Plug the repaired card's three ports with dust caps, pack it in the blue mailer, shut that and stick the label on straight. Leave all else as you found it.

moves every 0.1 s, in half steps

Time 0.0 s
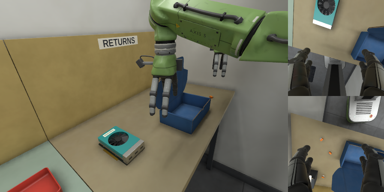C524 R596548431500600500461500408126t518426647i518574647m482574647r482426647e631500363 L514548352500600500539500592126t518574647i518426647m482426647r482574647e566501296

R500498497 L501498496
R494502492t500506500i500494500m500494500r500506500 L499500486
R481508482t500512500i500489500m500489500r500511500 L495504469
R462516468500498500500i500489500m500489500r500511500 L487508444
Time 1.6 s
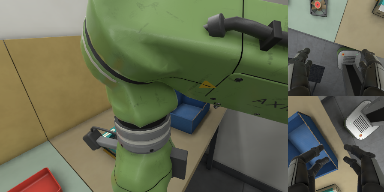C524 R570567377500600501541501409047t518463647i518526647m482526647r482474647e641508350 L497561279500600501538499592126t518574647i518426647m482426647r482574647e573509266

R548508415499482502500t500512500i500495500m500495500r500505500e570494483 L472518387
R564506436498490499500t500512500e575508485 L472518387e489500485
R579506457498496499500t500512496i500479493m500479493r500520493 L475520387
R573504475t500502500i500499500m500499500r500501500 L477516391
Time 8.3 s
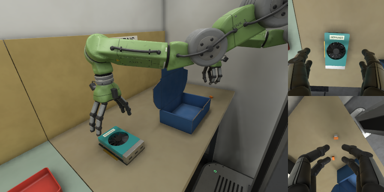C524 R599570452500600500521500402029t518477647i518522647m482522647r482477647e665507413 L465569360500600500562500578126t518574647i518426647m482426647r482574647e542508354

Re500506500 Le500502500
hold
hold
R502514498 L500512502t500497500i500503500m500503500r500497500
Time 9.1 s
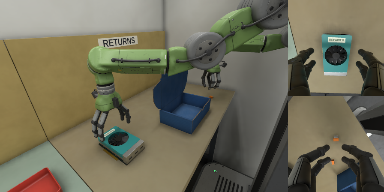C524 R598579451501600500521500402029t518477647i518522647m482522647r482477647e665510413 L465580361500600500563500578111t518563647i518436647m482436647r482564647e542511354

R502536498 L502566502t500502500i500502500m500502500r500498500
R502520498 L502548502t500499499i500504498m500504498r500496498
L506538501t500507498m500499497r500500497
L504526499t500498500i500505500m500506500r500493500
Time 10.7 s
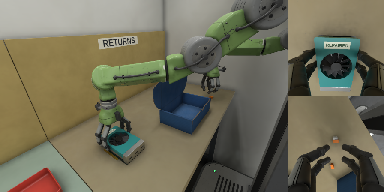C524 R598584451500600500521500402029t518477647i518522647m482522647r482477647e665512413 L465592361500600500563500577090t518555647i518448647m482448647r482554646e540513354

L502486500t500482500i500529498m500529498r500468498
L502474500t500481500i500531497m500531497r500466497
L502462500t500480500i500532497m500532497r500465497
L502458500t500479499i500534496m500534496r500463496
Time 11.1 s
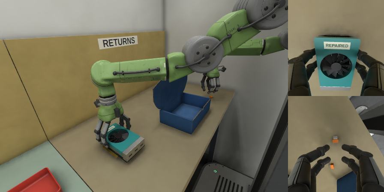C524 R598584451500600500521500402029t518477647i518522647m482522647r482477647e665512413 L465587361500600500563500577090t518554647i518448647m482448647r482554647e541513354

L502458500500500500500t500478499i500535496m500535496r500462496
L502464500t500477499i500537495m500537495r500461495
L502476500500500500500t500476499i500538495m500538495r500459495
Lt500475499i500540494m500540494r500458494
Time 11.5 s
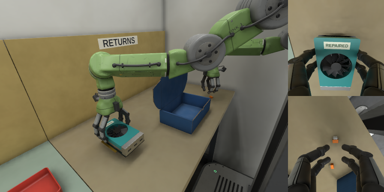C524 R598584451500600500521500402029t518477647i518522647m482522647r482477647e665512413 L465582361499600501563500577090t518554647i518448647m482448647r482554647e542512354

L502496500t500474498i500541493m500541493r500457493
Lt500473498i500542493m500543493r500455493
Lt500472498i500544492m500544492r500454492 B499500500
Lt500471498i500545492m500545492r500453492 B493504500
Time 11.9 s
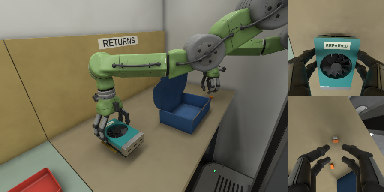C524 R598584451500600500521500402029t518477647i518522647m482522647r482477647e665512413 L465582361500600501563500577089t518554647i518448647m482448647r482554647e542512354

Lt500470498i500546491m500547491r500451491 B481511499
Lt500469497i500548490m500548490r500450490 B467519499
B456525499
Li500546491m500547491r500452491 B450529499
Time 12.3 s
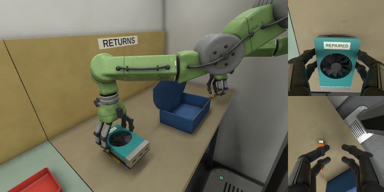C524 R604584436500600500520500402029t518477647i518522647m482522647r482477647e670511400 L471582346499600500564500577089t518554647i518449647m482448647r482554647e547512341

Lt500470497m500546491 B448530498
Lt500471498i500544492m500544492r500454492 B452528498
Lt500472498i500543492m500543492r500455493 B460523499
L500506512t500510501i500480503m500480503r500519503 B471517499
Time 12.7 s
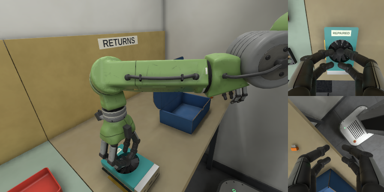C524 R613584413500600501520501402029t518477647i518522647m482522647r482477647e678512378 L479581324499600501564500577021t518527645i518489640m482489640r482511640e554511320

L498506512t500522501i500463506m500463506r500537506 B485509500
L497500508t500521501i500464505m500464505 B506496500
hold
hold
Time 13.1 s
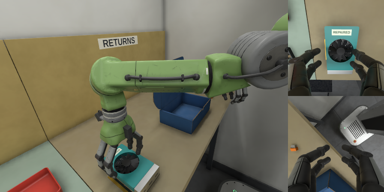C524 R612584416500600500520500402029t518477647i518522647m482522647r482477647e678512377 L478582327500600500564500577082t518549647i518451647m482451647r482548647e555511319

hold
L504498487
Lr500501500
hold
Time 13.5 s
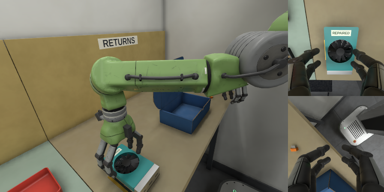C524 R613584415500600501520501402029t518477647i518522647m482522647r482477647e679511377 L479581325499600501564500577083t518550647i518450647m482450646r482549646e555511319

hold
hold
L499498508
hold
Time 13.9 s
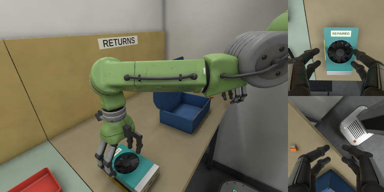C524 R612584416500600500520500402029t518477647i518522647m482522647r482477647e679512377 L478582327500600500564500577083t518550647i518450647m482450646r482550646e555511319

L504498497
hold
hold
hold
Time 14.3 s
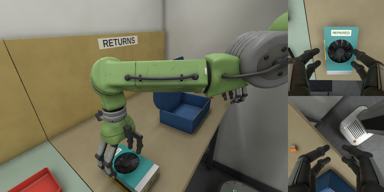C524 R613584415500600500520500402029t518477647i518522647m482522647r482477647e679512377 L479582326500600501564500577083t518550647i518450647m482450646r482550646e555511319

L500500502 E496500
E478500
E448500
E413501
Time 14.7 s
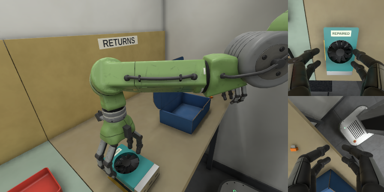C524 R612584415500600500520500402029t518477647i518522647m482522647r482477647e679512377 L478582326500600500564500577083t518550647i518450647m482450646r482550646e555511319

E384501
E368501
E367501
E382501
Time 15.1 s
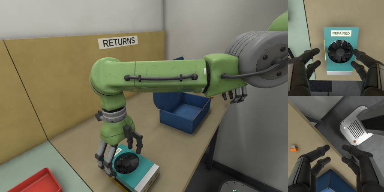C524 R612584415500600500520500402029t518477647i518522647m482522647r482477647e679512377 L478582326500600500564500577083t518550647i518450647m482450646r482550646e555511319

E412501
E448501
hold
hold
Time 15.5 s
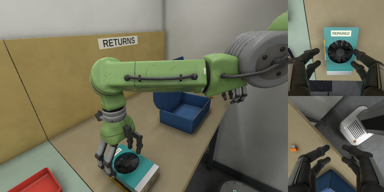C524 R612584415500600500520500402029t518477647i518522647m482522647r482477647e679512377 L478582326500600500564500577083t518550647i518450647m482450646r482550646e555511319

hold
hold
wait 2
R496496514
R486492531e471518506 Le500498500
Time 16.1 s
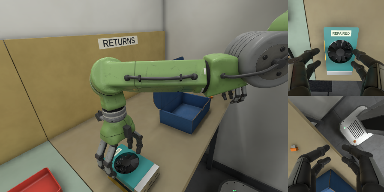C524 R612584416500600500520500402029t518477647i518522647m482522647r482477647e678512377 L478582326500600500564500577083t518550647i518450647m482450646r482550646e555511319

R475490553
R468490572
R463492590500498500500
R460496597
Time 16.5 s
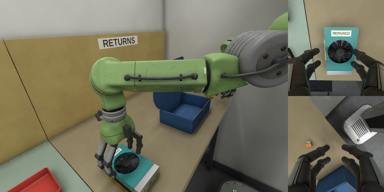C524 R605582430500600500520500402029t518477647i518522647m482522647r482477647e665516382 L478582326500600500564500577083t518550647i518450647m482450646r482550646e555511319

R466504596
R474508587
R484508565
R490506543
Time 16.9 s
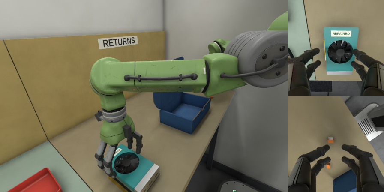C524 R599584448500600499521499402029t518477647i518522647m482522647r482477647e652518393 L478582326500600500564500577083t518550647i518450647m482450646r482550646e555511319

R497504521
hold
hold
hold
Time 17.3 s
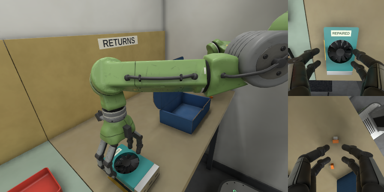C524 R598584451500600500521500402029t518477647i518522647m482522647r482477647e651518395 L479582326500600500564500577083t518550647i518450647m482450646r482550646e555511319

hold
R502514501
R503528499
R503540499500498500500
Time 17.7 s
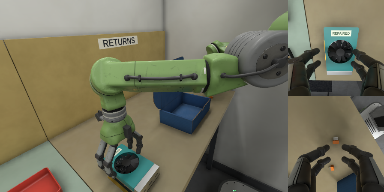C524 R598587451500600500521500402029t518477647i518522647m482522647r482477647e651519395 L478582326500600500564500577083t518550647i518450647m482450646r482550646e555511319

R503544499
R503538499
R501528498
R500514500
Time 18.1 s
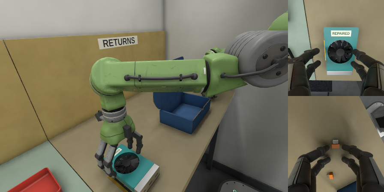C524 R598595451500600500522500402029t518477647i518522647m482522647r482477647e650520396 L478582326500600500564500577083t518550647i518450647m482450646r482550646e555511319

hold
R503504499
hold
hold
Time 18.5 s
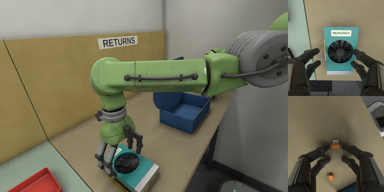C524 R598595451500600500522500402029t518477647i518523647m482523647r482477647e650521396 L479582326500600500564500577083t518550647i518450647m482450646r482550646e555511319

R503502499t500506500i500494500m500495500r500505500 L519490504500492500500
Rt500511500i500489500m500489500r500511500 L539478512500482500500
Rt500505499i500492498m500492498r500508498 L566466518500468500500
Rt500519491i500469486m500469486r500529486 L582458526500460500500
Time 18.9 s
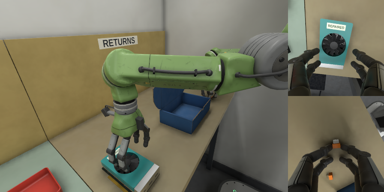C524 R598595451500600500522500402017t518484646i518518647m482515646r482486646e650520396 L488577329499600500550500586083t518550647i518450647m482450646r482550646e563512319

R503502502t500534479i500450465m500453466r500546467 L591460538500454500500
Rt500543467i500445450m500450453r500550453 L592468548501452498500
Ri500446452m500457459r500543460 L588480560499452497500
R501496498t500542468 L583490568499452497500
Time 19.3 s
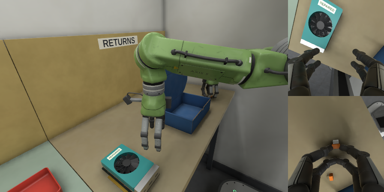C524 R598596451500600500522500402012t518487644i518515645m482505641r482496641e650521396 L506571340499600500519501598083t518550647i518450647m482450646r482550646e579514318

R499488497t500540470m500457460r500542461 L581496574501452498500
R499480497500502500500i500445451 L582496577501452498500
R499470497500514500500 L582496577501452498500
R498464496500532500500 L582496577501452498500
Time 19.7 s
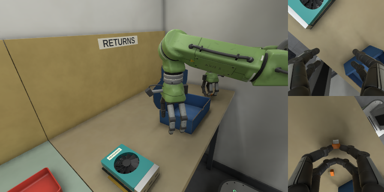C524 R598591451500600500515500401012t518487644i518515645m482504641r482496641e650520395 L523570356499600499484500599083t518550647i518450647m482450646r482550646e588516317

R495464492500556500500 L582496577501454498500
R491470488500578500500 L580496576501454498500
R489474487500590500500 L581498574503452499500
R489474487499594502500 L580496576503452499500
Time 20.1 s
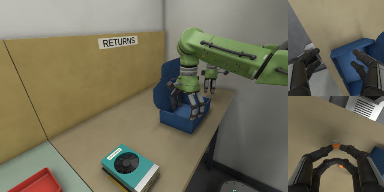C524 R596585449500600501460501409012t518487644i518515645m482504641r482496641e651520395 L539570372499600499452500588083t518550647i518450647m482450646r482550646e591518316

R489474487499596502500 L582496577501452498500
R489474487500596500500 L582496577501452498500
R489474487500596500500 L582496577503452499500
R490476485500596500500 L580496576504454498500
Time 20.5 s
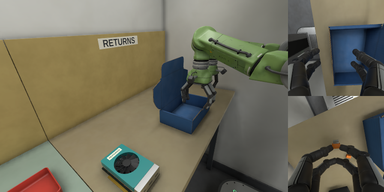C524 R593579446500600501410500456012t518487644i518515645m482504641r482496641e651520394 L556569388499600499425500566083t518550647i518450647m482450646r482550646e589520319

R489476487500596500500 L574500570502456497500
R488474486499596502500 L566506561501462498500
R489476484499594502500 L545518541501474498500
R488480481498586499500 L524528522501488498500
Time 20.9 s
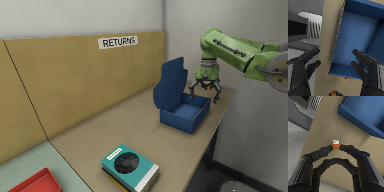C524 R591575443500600500403500523012t518487644i518515645m482504641r482496641e650521394 L567572399500600499412500547083t518550647i518450647m482450646r482550646e588521326

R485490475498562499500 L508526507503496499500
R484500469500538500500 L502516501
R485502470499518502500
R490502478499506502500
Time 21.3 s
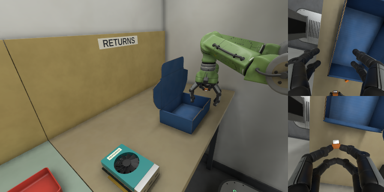C524 R588574438500600500411500546012t518487644i518515645m482504641r482496641e650522394 L568575400500600500411500546083t518550647i518450647m482450646r482550646e588522326

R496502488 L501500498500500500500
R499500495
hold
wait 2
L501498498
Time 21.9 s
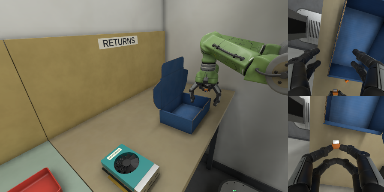C524 R587575437500600500411500546012t518487644i518515645m482504641r482496641e650522394 L568575400500600500411500546083t518550647i518450647m482450646r482550646e588523326

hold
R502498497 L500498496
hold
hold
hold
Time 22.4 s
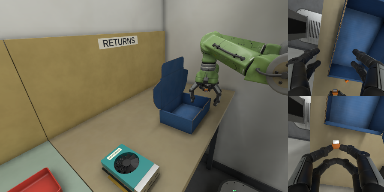C524 R587575437500600500411500546012t518487644i518515645m482504641r482496641e650522394 L568575399500600500411500546083t518550647i518450647m482450646r482550646e588522326

L487498487500512500500t500505500i500495500m500495500r500505500
L470498475500528500500t500511500i500489500m500489500r500511500
R499498497 L449498460500548500500t500516500i500484500m500484500r500516500
L430496449500564500500t500515500i500482500m500482500r500518500
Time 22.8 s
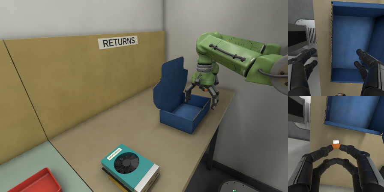C524 R587574437500600500411500546012t518487644i518515645m482504641r482496641e650522394 L560574394500600500425500567108t518562647i518438647m482438647r482562647e588522323

L416496438500576500500t500512500i500485500m500485500r500515500
L410496432500584500500t500509500
L408494431499586502500
L408494431501586503500
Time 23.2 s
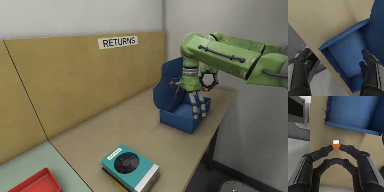C524 R587574436500600500411500546012t518487644i518515645m482504641r482496641e650522394 L541573380501600500476500597126t518574647i518426647m482426647r482574647e588520320

L408496431501586503500
L408496431499586502500
L408494431498584503500
L407494430499580502500
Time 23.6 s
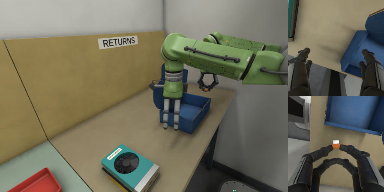C524 R587574437500600500411500546012t518487644i518515645m482504641r482496641e650522394 L522573366501600501536499593126t518574647i518426647m482426647r482574647e585517320

L407496430499566502500
L407494433499548502500
L407494433499526502500
L408494431499512502500
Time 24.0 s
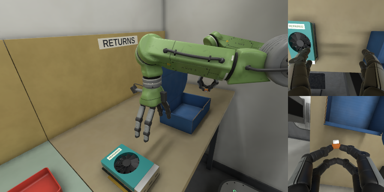C524 R587574437500600500411500546012t518487644i518515645m482504641r482496641e650522394 L502572351501600501562499579126t518574647i518426647m482426647r482574647e575514322

L408494431
L410494432
L414494437
L423494442
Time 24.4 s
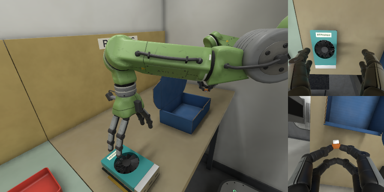C524 R587574436500600500411500546012t518487644i518515645m482504641r482496641e650522394 L484571337501600501563499578126t518574647i518426647m482426647r482574647e560510322

L439494454
L460494469
L483496485
L498496496
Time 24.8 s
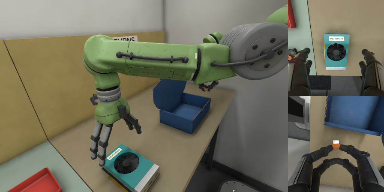C524 R587574436500600500411500546012t518487644i518515645m482504641r482496641e650522394 L476571332501600501563499578126t518574647i518426647m482426647r482574647e552508321

hold
hold
hold
hold
L502500501
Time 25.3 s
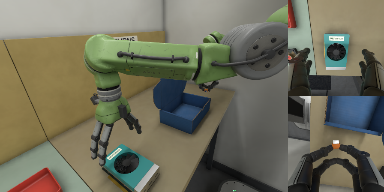C524 R587574436500600500411500546012t518487644i518515645m482504641r482496641e650522394 L476570332501600500563499578126t518574647i518426647m482426647r482574647e552508321

hold
hold
hold
L503512502t500494500i500506500m500506500r500494500
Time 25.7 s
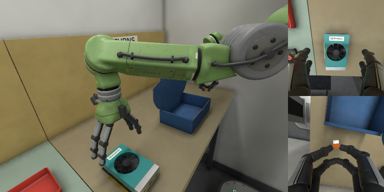C524 R587574436500600500411500546012t518487644i518515645m482504641r482496641e650522394 L476571332500600500563500578126t518574647i518426647m482426647r482574647e552508321

L503528502499500502500t500489500i500511500m500511500r500489500
L503550502t500489500i500511500m500512500r500489500
L503564502t500495501i500506502m500507502r500494502
L504570500t500480503i500532503m500532503r500468503
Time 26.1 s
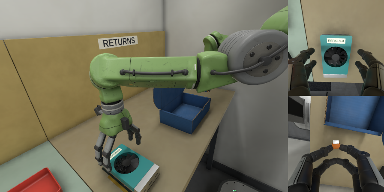C524 R587574436500600500411500546012t518487644i518515645m482504641r482496641e650522394 L476582333500600500563500578109t518563648i518437648m482438648r482563648e552510321

L503564499t500502499i500503499m500503499r500497499
L502548501t500499498i500504497m500504497r500496497
L506540501t500507498i500500497m500500497r500512497
L504526500t500497500i500506500m500507500r500494500
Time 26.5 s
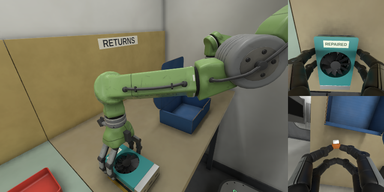C524 R587574436500600500411500546012t518487644i518515645m482504641r482496641e650522394 L476592332500600499563501578099t518560647i518445647m482445646r482558647e551512321

L500506500t500495501i500508501m500510501r500492501
L504500500t500489500i500514500m500516500r500482500
Lt500489500i500515500m500516500r500483500
Lt500490500i500516500m500518500r500482500
